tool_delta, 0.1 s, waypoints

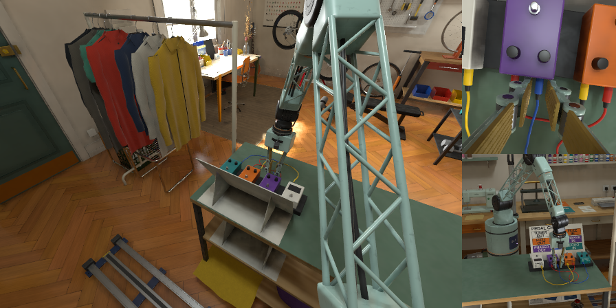R 215 719 744, -7 99 -12, -84 0 54, 25. Base. Camera 777, 0 62 78, 100 0 0

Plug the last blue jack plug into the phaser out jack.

R503500480500500500540 B500500500
